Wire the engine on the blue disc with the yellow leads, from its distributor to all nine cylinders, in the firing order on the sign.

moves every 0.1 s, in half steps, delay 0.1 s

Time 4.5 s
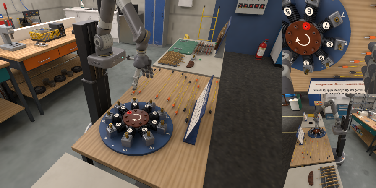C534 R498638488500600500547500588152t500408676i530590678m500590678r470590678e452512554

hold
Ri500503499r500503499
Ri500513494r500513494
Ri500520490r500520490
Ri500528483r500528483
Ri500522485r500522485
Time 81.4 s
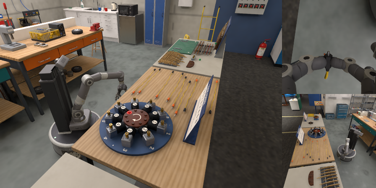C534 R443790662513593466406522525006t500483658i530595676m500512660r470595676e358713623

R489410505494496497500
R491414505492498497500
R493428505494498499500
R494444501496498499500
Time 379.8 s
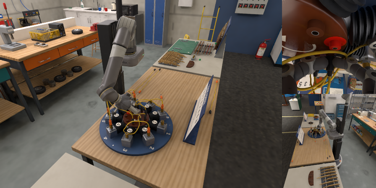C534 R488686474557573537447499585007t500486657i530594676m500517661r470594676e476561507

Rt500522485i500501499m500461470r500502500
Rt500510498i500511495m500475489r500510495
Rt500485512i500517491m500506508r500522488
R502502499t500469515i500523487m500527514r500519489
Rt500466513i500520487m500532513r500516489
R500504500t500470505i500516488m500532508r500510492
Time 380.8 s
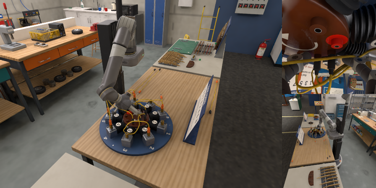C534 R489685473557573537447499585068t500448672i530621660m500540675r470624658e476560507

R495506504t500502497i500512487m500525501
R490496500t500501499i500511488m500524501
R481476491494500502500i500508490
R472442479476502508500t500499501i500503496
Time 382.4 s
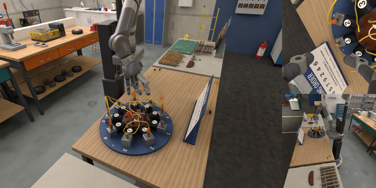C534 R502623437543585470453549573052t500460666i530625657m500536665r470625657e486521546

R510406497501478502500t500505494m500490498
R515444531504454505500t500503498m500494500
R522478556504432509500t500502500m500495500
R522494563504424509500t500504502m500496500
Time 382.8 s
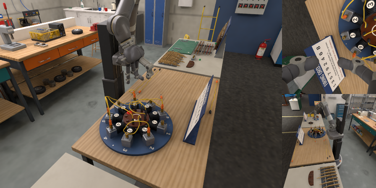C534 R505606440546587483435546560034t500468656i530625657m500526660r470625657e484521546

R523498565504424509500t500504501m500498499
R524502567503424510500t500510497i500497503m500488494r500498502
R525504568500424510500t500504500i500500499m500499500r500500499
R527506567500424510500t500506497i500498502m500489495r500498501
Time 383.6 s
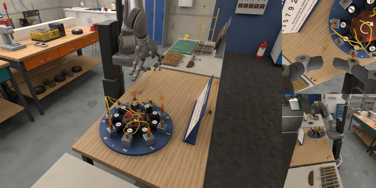C534 R515608469523594525414532460022t500476658i530621660m500521660r470619662e486520548

R526534565492426506500i500503497r500503497
R526540565491426504500r500503497
R526546565491426504500i500503497
R524552567490426503500r500505496
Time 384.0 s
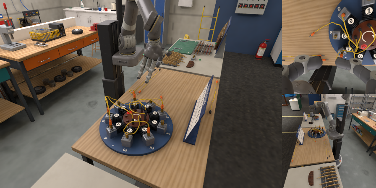C534 R520616484504597526449524417024t500475658i530620661m500522660r470616664e488517556

R526560565490426500500i500503497
R525566564489428498500i500503497
R523572565490428497500i500503497r500505496
R524580567491428494500i500503497r500505496
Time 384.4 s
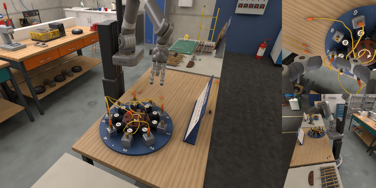C534 R525630498492598516502516401024t500475658i530618663m500522660r470620661e489514563

R524586567490428493500
R523590565491428492500
R523592565493426490500r500502498e510504493
R525594564494428489500i500506495
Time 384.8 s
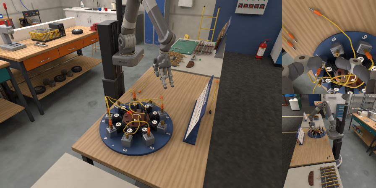C534 R530650512491599505556509418024t500475658i530616665m500523660r470623659e491514564

R525596564494430489500
R523598565497430490500
R521596559499434488500i500505496
R517598550500442490500i500505496
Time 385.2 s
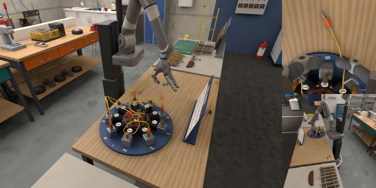C534 R536671526498600499592502460024t500475658i530618663m500523660r470623659e498519557

R512594541501454492500i500505496
R509578526501472494500i500504496
R504556512500488497500
R501528504500496497500
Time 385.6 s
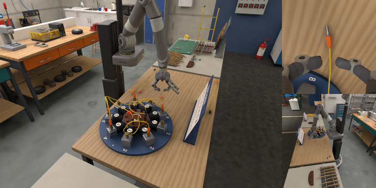C534 R539690534503600500599497489024t500475658i530623658m500523660r470623659e509528549

R500508500
R499500498
hold
hold
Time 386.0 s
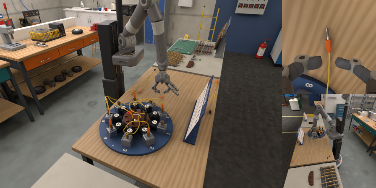C534 R539692534504600500599496490024t500475658i530624657m500523660r470623659e510529548

R501514504500496500500
R503528510498490501500
R503542515498486501500
R503548518500484500500
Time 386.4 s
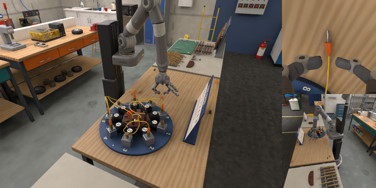C534 R539698536503600500600497496024t500475658i530624657m500523660r470623659e516533547

R502544513500488500500
R502534506
R501522504500498500500
R500514500
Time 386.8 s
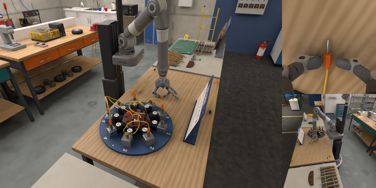C534 R540706538503600500600497502024t500475658i530624657m500523660r470623659e523539546

hold
hold
Rt500504500m500496500r500502498
Rt500505500m500495500
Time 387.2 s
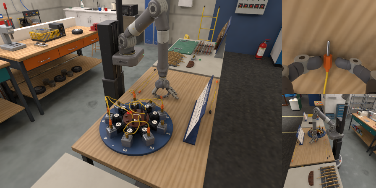C534 R540707538503600500600497502023t500475658i530624657m500522660r470623659e523540545

Rm500495500
Rt500504500m500495500
Rt500503500m500495500
Rt500503500m500495500
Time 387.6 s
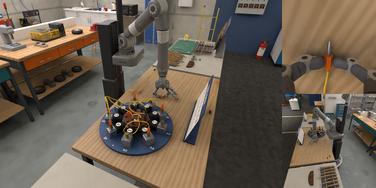C534 R540707538503600500600497502012t500480658i530624657m500516661r470622659e523540545

Rt500499500m500498499
Rt500501498i500496503m500495497r500500499
Ri500494505r500498502
Rt500504498i500494505m500495497r500497502
Ri500495504m500496498r500499501
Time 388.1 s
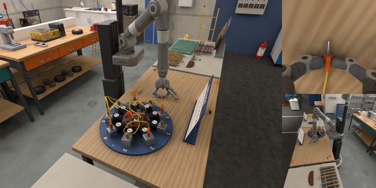C534 R540707538503600500600497502011t500480657i530620660m500514660r470619662e523540545

Ri500494505r500499500
Ri500494505r500501499
Ri500494504
R500496500r500496503
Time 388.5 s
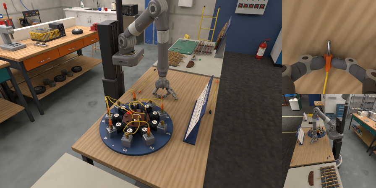C534 R540707538503600500600497502010t500481657i530614665m500514659r470616664e523540545

R499486498
R489454488i500499501
R481420477i500499501m500496499
R476404471t500503499i500497502m500495499r500497502
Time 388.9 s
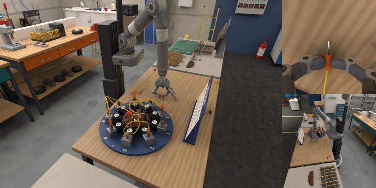C534 R538699536503600500600497502008t500482657i530611667m500513659r470613667e513532546

R475402469500500500500t500504499i500495503m500494498r500496502
R475400466t500505498i500493504m500493497r500495503
R473400467t500506498i500493504m500492496r500494503
R471402464501502502500t500506497i500493504m500491495r500492504
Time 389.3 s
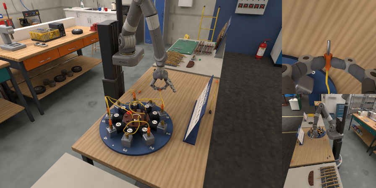C534 R533677529503600499600497502007t500482657i530605671m500513660r470608669e490518554

R472404459501506502500t500506497i500493504m500490495r500492505
R472412449501512502500i500494503r500492504
R468420437501520502500i500495502r500493503
R464430424502528499500
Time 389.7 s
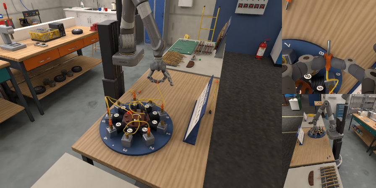C534 R526657520503600499600497496007t500482658i530597675m500513660r470599675e479511566

R463442416500534500500
R462456408501538502500
R462466404501542502500
R460474402500546503500
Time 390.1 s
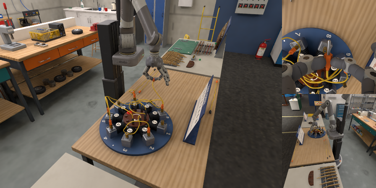C534 R518645501503600499595497469007t500482658i530595676m500513660r470595676e476512564

R460476402500548503500e492516456
R463480403500546500500
R461486400500546500500
R461494400498546501500
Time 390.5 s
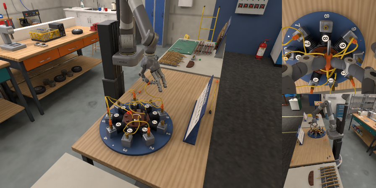C534 R509640479502600499578498438007t500482658i530595676m500513660r470595676e475516552

R462502401498548501500
R462508401498548501500
R459512401498546501500
R460518402500546500500
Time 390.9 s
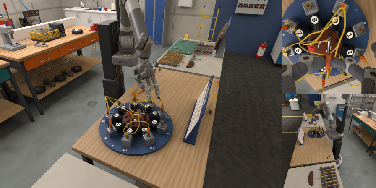C534 R500641457501600499550499414007t500482658i530595676m500513660r470595676e476524538

R462524404500546500500
R463530406498544501500
R463534406498544501500e497568432
R465540409497542500500
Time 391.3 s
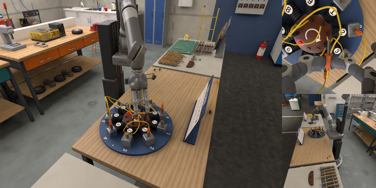C534 R492647435500600500517500401007t500482658i530595676m500513660r470595676e477539522

R467548415497540500500
R471560427498534501500
R478572439497528500500
R482580456497520500500
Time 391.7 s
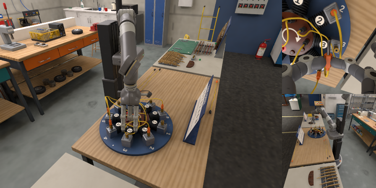C534 R485658418499600501488501401007t500482658i530595676m500513660r470595676e477558509

R487584469497514500500
R493574483497508500500
R498556494
R500530500
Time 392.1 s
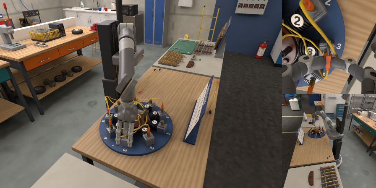C534 R482675412500600500478500402007t500482658i530595676m500513660r470595676e476570503

hold
R500500500500500500500
R500500500
hold
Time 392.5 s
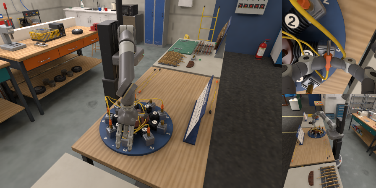C534 R482677411500600500478500402007t500482658i530595676m500513660r470595676e476570503

hold
hold
R501504502
R501510502
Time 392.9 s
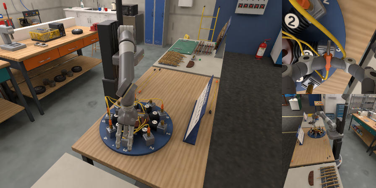C534 R482678412500600500478500402007t500482658i530595676m500513660r470595676e477570503

R501514502
R500516500499500498500
R500516500
R498518501
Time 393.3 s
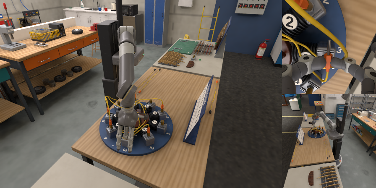C534 R482680412500600499478499402007t500483657i530595676m500513660r470595676e476572502

R498522501
R497524502
R494524502
R494518502
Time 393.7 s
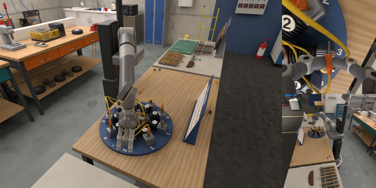C534 R483684411500600500478500402009t500483657i530595676m500515661r470595676e476574502

hold
hold
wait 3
Rt500508496i500502499m500484491r500502499
Rt500516491i500505498m500473482r500506498
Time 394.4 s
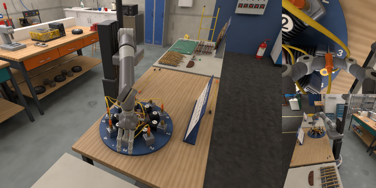C534 R483685411500600499478499402009t500483657i530595676m500515661r470595676e476574501

Rt500523485m500462470r500505498
R497500502t500524484i500501500m500461469r500501500
R501496502i500497501r500497502
R506490501501500502500i500496502r500496502
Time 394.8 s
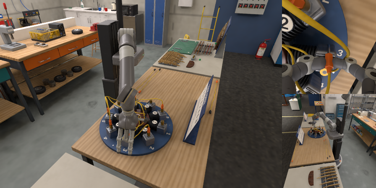C534 R483685412500600499478500402008t500483657i530599674m500514660r470599674e477574502

R504474502502502509500
R501458504503506518500i500498501r500498501
R500450507505506524500
R496450508506506528500
